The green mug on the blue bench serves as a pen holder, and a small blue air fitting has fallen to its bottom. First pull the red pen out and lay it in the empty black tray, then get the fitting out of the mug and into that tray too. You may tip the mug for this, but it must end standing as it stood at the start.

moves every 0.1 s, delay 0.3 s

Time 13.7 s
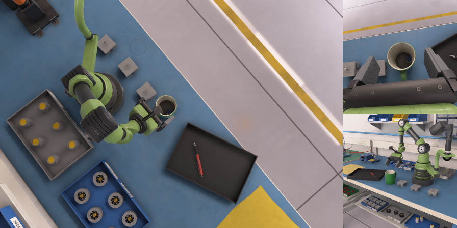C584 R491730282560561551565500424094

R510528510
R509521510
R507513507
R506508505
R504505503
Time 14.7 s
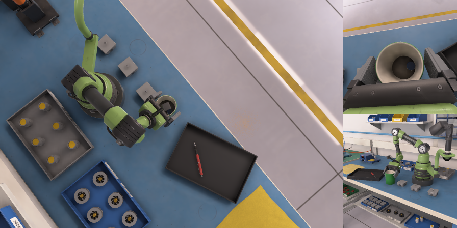C584 R497745287559562552565500424094

R500500500500500500460
R500500500500500500460
R500500500500500500490
R500500500500500500490
R500500500500500500490
hold
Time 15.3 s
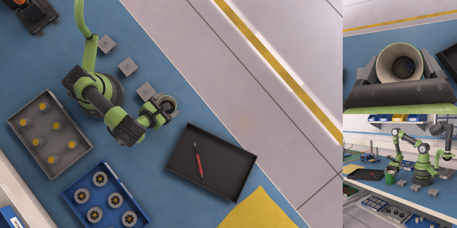C584 R497745287559562552565500424078

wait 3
R500493500499500499500
R501485500498500497500
R503472498494499493500
R507462494489498489500
R516459485481495483500
R525463476474493478500
R534476468469490476500
R539489464466489477500
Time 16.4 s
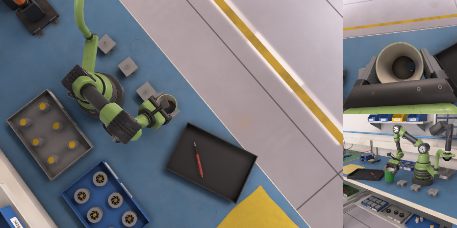C584 R498736286564561547566489426078

R541501461464488479500
R542509459464489480500
R543514458464489482500
R543517458465490483500
R542519458464491484500
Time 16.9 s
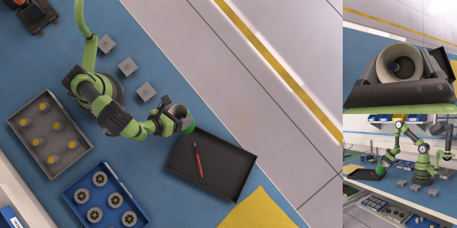C584 R512729272576557531564440453078

R541520459463491485500
R539520460462492486500
R536519462462492487500
R530516467466494489500
R523513474472495491500
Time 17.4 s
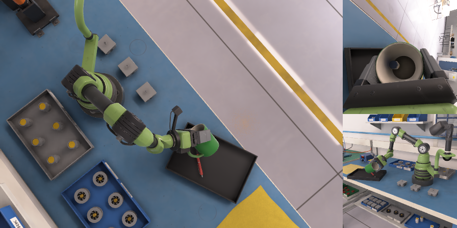C584 R530736255585550515551414500078

R515509482480497494500
R509506489487499496500
R505503494
hold
hold
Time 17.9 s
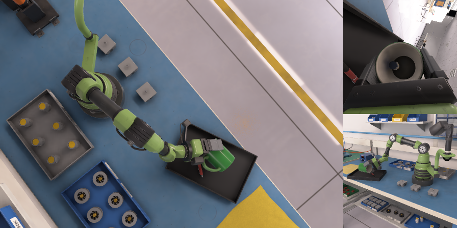C584 R540742243590543504538416539078

hold
R502501498497499499500
R504502496494499498500
R507504491488498497500
R511506487483498496500
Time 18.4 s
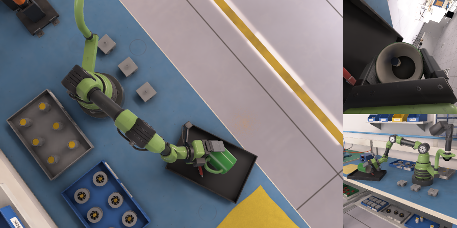C584 R541743242591542502537418543078

R514508484477497495500
R515509482473497494500
R514509482470497495500
R513508483469497496500
R510507486471497498500
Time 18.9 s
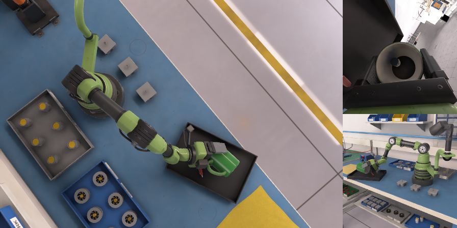C584 R545745238593538497532427560078

R506506489475498499500
R503504493481498500500
R501502496488499500500
hold
R500500499497500500500
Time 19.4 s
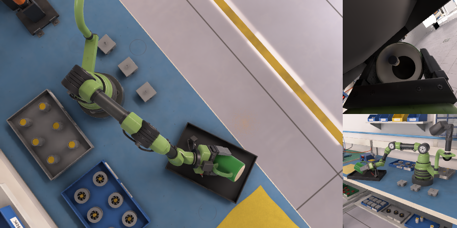C584 R549749232594531486527457586078

hold
hold
R500499500
hold
hold
